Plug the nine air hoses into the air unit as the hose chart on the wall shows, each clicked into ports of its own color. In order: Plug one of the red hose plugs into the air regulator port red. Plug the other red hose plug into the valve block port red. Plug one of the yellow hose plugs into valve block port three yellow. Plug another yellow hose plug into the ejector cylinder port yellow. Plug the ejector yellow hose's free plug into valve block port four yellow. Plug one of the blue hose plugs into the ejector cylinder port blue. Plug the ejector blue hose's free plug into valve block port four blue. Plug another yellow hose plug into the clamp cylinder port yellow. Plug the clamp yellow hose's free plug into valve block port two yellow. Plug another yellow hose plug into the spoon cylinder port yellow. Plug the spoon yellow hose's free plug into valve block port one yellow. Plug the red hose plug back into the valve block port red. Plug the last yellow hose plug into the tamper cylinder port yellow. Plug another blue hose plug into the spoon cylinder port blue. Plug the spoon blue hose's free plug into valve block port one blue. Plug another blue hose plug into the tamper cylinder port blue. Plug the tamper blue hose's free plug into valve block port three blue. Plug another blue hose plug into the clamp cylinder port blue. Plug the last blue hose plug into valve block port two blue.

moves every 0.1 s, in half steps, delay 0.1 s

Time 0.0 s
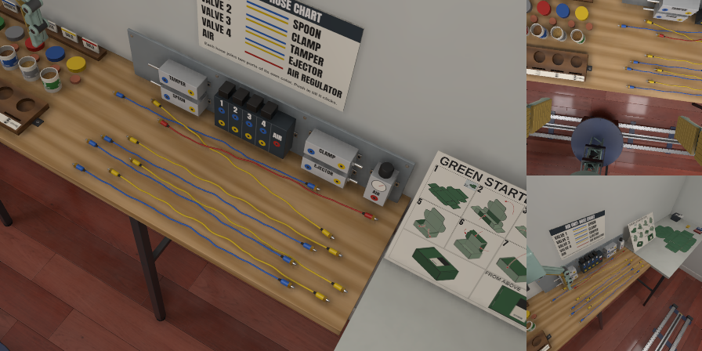C556 R377704475500600500586500449176e320546401

hold
B500498500
B500492501
B500484502
B500475503
B500467504
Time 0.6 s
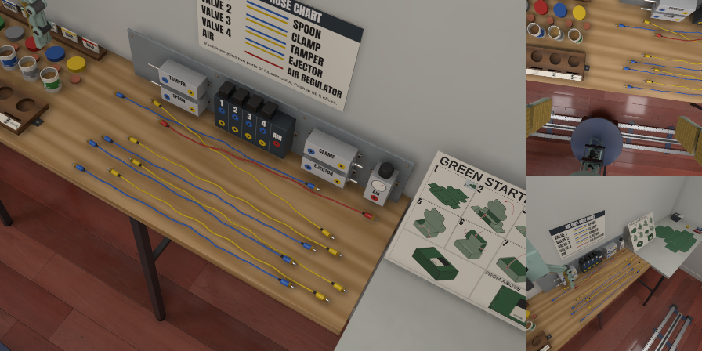C556 R381704472500600500586500449176e325546398

B500459505
B500452506
B500447507
B499442507
B499438507
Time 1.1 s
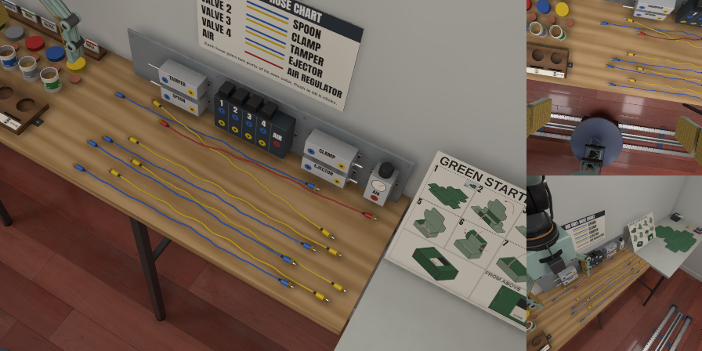C556 R400704461500600500587500451176e345546386

B499435508
B498432509
B498431509
B497431508
B497432508
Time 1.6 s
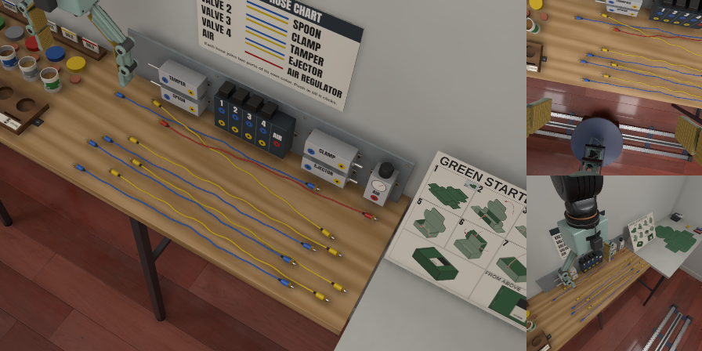C556 R427704446500600500589500453176e374546369

B497433508
B496437508
B496441507
B496445507
B496451506
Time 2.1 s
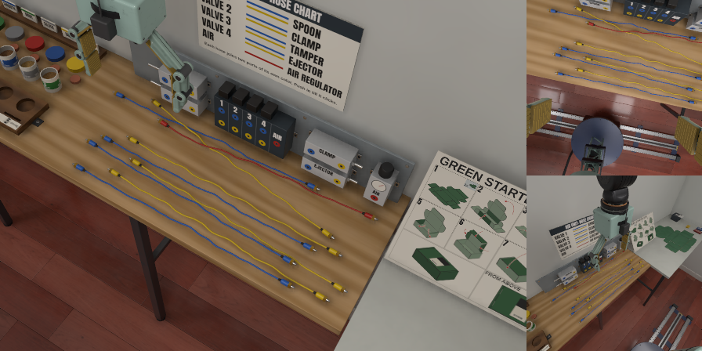C556 R452704432500600500590500456176e401546354

B497457505
B497465504
B497472504
B499480503
B499489502
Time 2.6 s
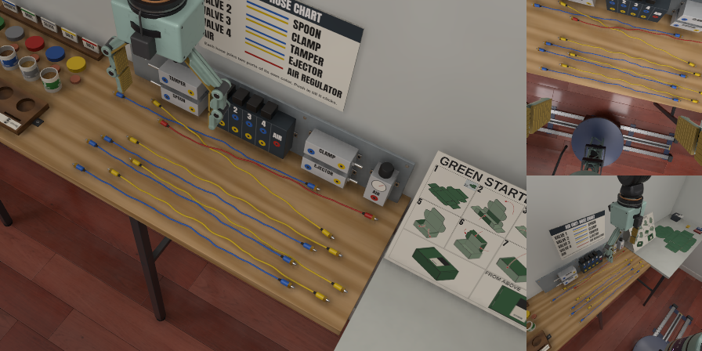C556 R465704424500600500590500457176e415546345

hold
hold
hold
hold
hold
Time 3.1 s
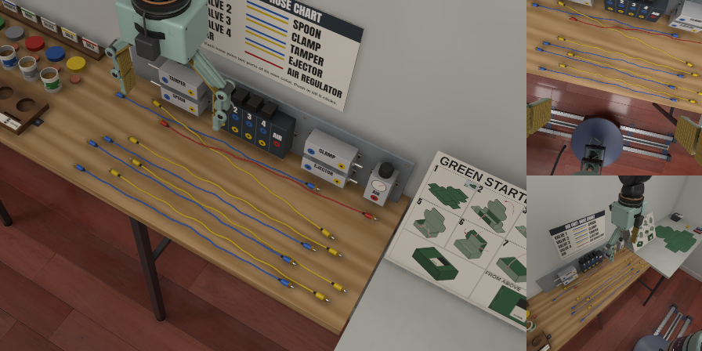C556 R465704424500600500591500457176e416547345

hold
hold
R500504500
R500512500e500514500
R500526500e498526498
